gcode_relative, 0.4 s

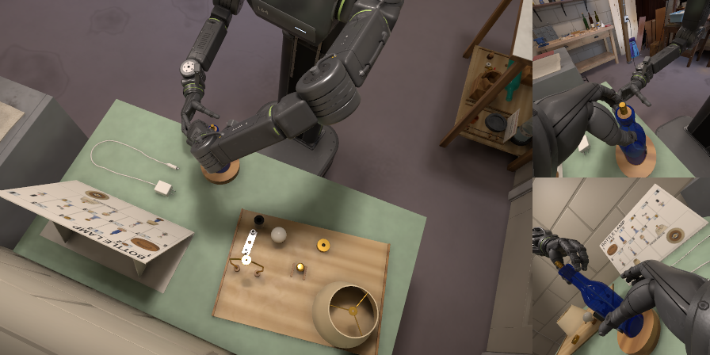R 397 -88 142, 23 97 -3, 97 -23 0, 81, tips 13 -9 104, 18 87 105, 3 88 105, -10 88 102, -24 86 87. L 437 -18 225, -48 2 -87, 3 100 1, 44, tips 12 -11 105, 20 -68 106, 6 -68 106, -8 -34 55, -18 -33 50. Base. Camera 789 371 1126, -33 -20 -92, -56 83 2

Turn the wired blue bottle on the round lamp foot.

T2 G91 G1 X-0.4 Y0.2 Z0.4 A0.0 B0.0 C0.0 S33.9
T2 M100 (thumb) -0.1 -5.8 0.0
T2 M100 (index) 0.0 6.2 0.0
T2 M100 (middle) 0.0 6.0 0.0
